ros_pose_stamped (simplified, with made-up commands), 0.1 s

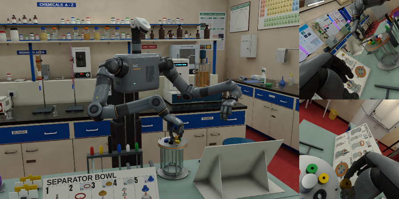R 505 -68 251, 0 0 -100, 79 62 0, 9, tips 17 28 123, 25 64 125, 6 45 64, -14 43 57. L 510 342 281, 12 -33 -94, -31 88 -35, 33, tips 17 -22 123, 26 -71 124, 6 -71 124, -13 -40 67. Base. Camera 1494 -996 730, -78 59 -20, 61 79 -2
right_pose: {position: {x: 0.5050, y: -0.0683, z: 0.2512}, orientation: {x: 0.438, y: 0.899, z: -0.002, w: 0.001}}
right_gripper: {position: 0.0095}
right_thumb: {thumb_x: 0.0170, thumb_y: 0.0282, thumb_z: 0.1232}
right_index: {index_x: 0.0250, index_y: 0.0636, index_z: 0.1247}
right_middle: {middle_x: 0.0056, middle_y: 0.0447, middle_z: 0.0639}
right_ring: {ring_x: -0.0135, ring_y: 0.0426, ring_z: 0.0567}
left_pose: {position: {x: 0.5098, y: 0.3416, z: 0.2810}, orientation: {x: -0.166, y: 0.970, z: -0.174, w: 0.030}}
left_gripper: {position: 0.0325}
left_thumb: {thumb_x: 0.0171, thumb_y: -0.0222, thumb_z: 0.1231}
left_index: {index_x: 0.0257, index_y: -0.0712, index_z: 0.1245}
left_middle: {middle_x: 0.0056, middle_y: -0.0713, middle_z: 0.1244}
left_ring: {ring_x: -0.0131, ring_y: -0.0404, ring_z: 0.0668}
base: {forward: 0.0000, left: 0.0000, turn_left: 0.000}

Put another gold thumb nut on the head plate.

right_pose: {position: {x: 0.5046, y: -0.0653, z: 0.2361}, orientation: {x: 0.437, y: 0.900, z: 0.001, w: 0.004}}
right_gripper: {position: 0.0000}
right_thumb: {thumb_x: 0.0198, thumb_y: 0.0404, thumb_z: 0.1201}
right_index: {index_x: 0.0240, index_y: 0.0522, index_z: 0.1213}
right_middle: {middle_x: 0.0056, middle_y: 0.0447, middle_z: 0.0638}
right_ring: {ring_x: -0.0134, ring_y: 0.0426, ring_z: 0.0566}
left_pose: {position: {x: 0.5095, y: 0.3412, z: 0.2814}, orientation: {x: -0.166, y: 0.970, z: -0.174, w: 0.030}}
left_gripper: {position: 0.0327}
left_thumb: {thumb_x: 0.0171, thumb_y: -0.0220, thumb_z: 0.1231}
left_index: {index_x: 0.0253, index_y: -0.0705, index_z: 0.1244}
left_middle: {middle_x: 0.0056, middle_y: -0.0711, middle_z: 0.1244}
left_ring: {ring_x: -0.0133, ring_y: -0.0404, ring_z: 0.0663}
